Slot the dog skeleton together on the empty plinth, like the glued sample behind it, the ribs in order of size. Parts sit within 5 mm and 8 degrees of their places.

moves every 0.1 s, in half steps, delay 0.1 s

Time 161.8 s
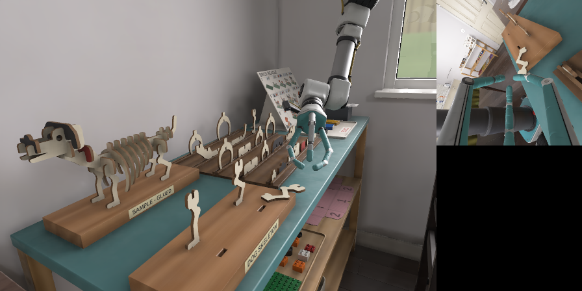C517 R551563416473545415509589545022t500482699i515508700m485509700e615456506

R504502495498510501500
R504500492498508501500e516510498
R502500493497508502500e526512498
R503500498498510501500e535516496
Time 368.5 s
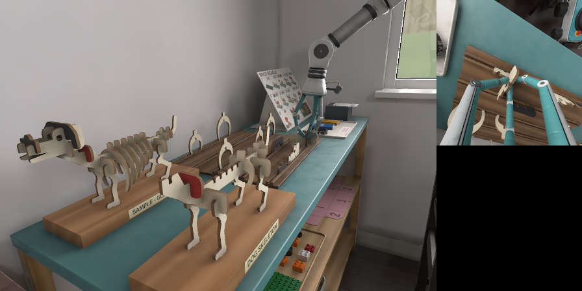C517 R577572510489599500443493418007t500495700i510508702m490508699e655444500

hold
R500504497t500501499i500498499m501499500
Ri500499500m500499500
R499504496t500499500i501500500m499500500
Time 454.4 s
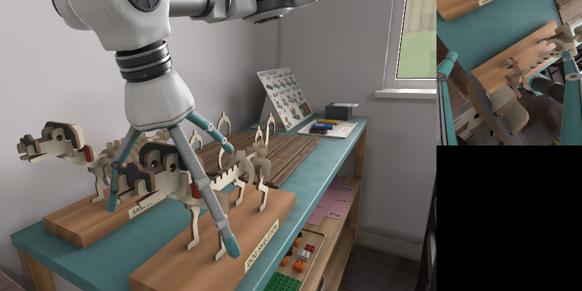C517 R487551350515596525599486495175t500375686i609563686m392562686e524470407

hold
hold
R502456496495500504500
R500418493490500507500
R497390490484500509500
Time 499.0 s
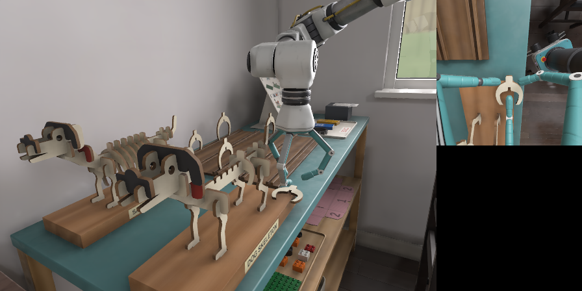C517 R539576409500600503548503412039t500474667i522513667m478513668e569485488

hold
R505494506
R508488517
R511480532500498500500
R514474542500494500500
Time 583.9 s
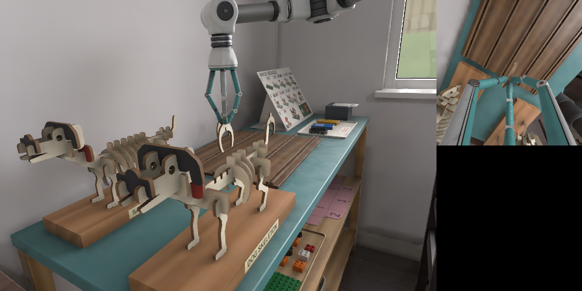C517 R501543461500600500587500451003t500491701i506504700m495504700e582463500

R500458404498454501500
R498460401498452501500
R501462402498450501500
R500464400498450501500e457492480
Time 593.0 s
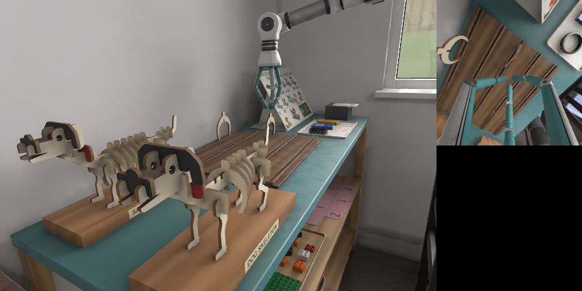C517 R546548534500600499588499453014t500487700i511507699m489507699e629450507

R514522535
hold
hold
R503498498501500502500
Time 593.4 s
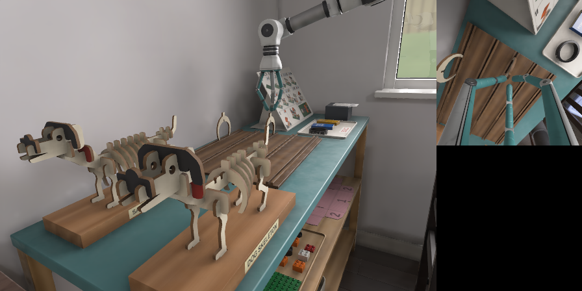C517 R549552543501600499586499449014t500487700i511507699m489507699e627451507

hold
hold
R503504498t500498499i502501500m498501500
R502512499t500496499i504502500m496502500
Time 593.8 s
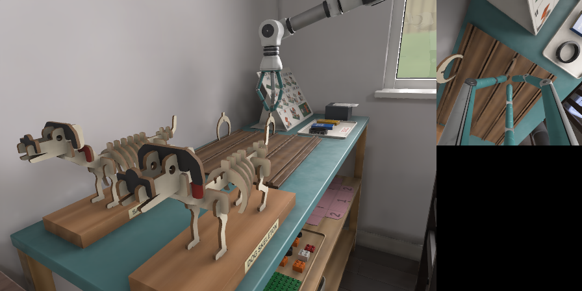C517 R549552543500600500586500449014t500487700i511507699m489507699e627451507

R502522499t500496500
R502528499
R503526498
R502520496
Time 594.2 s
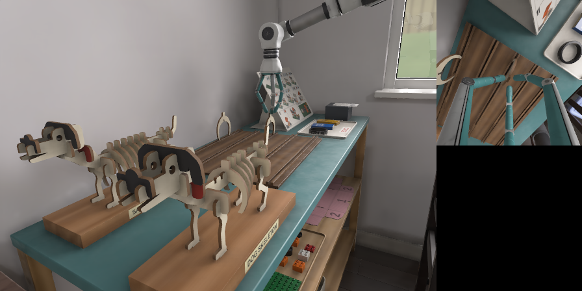C517 R549555543500600500586500449022t500482700i515509699m485509700e626451508

hold
hold
hold
hold
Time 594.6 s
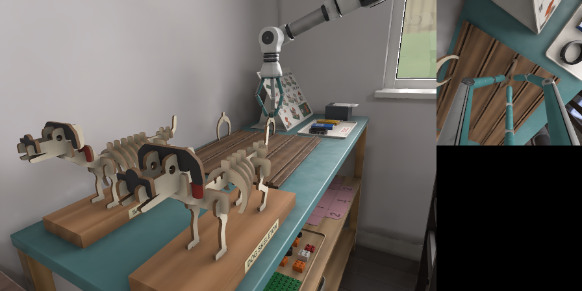C517 R549558543500600500586500449023t500482700i515509700m485509700e625452508

Rt500511500i490494500m510494500
hold
hold
Rt500506499i495496499m505497499
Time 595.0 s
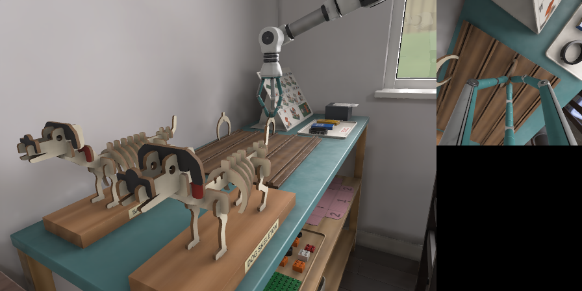C517 R549558543500600500586500449007t500490701i508506700m492505700e625452508

Rt500510497i494494498m506495498
Rt500513496i494492497m507493497
Rt500515495i494490497m507491497
Rt500517494i494489496m507489496
Rt500519492i493487495m507487495
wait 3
R503488498
R503480498
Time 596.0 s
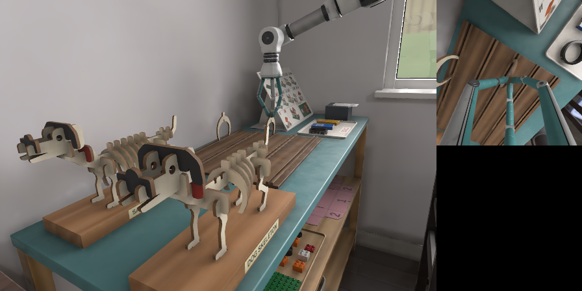C517 R549558543500600500586500449003t500492700i506505700m495505700e625452508

R503466498
R502456496
R500444497
R502442496
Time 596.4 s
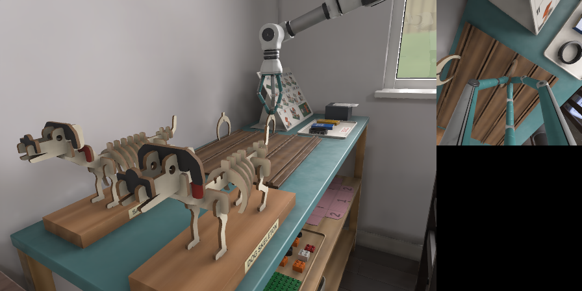C517 R549554543500600500586500449002t500492700i506505700m495505700e627451507

R500454497
R502472496
hold
hold
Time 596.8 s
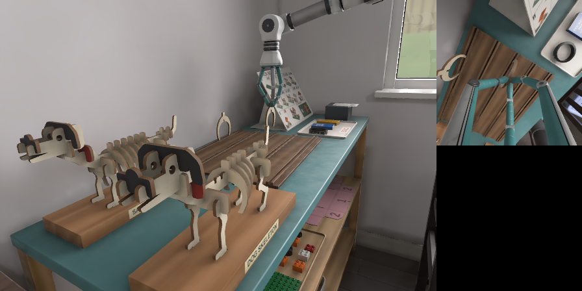C517 R549547543500600500586500449002t500492700i506505700m495505700e628450507

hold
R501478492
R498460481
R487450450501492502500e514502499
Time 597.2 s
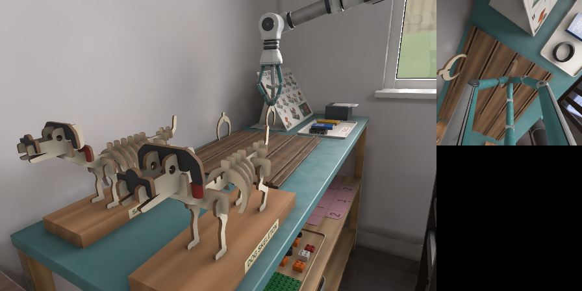C517 R549545543500600500586500449002t500492700i506505700m495505700e628450507

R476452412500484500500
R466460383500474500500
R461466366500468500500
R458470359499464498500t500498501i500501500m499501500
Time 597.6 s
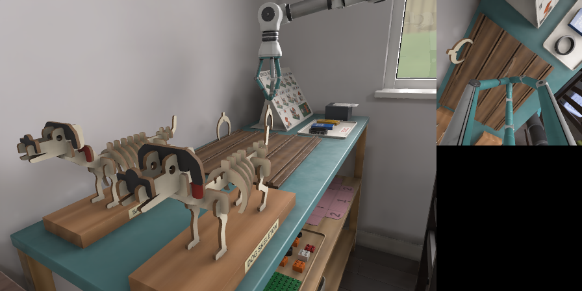C517 R545539530500600500590500457000t500496698i506502699m495502699e631449507

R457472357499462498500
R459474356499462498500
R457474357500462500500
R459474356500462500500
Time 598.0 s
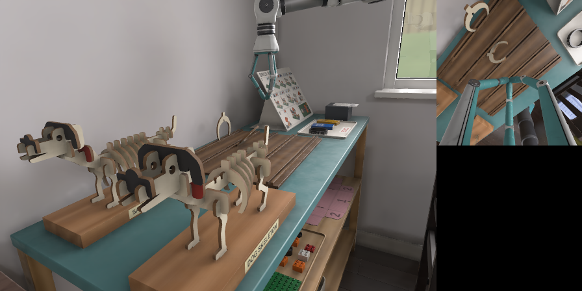C517 R538535508500600500597500476001t500493700i506504700m494504699e628450507

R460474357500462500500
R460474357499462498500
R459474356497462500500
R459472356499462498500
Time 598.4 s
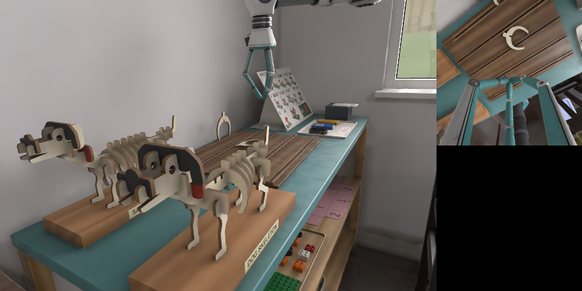C517 R532531485501600500600499497001t500493700i506504700m494504699e619452508

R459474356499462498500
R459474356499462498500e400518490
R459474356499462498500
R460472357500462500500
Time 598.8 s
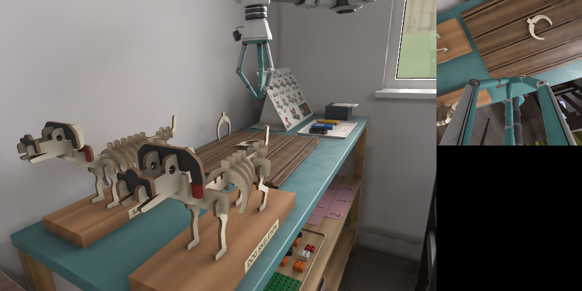C517 R525527463501600500598499518001t500493700i506504700m494504699e604456507

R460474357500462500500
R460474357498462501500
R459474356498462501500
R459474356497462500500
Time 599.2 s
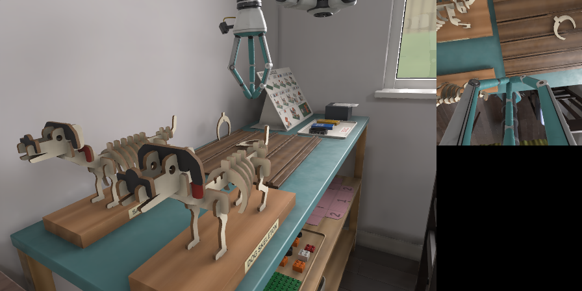C517 R519523440501600500593499538001t500493700i506504700m494504699e584458501

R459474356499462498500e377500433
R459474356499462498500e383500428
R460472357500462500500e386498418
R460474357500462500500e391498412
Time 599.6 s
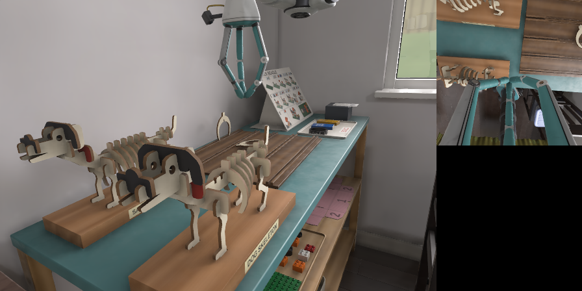C517 R512520418502600500582498557001t500493700i506504700m494504699e564459490

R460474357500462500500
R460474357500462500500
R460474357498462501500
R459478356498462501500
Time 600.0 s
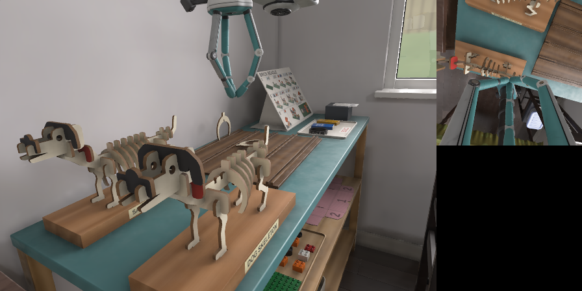C517 R506516395503600501569498572001t500493700i506504700m494504699e546459474

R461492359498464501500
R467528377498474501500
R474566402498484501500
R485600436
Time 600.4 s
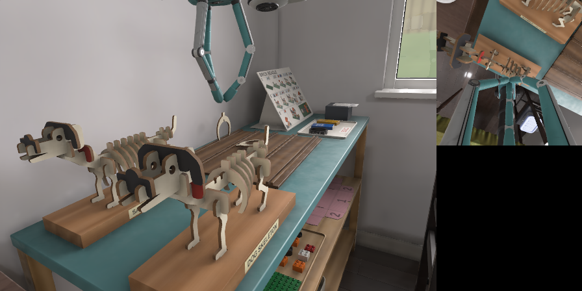C517 R500516374503600501555498584001t500493700i506504700m494504699e533458455

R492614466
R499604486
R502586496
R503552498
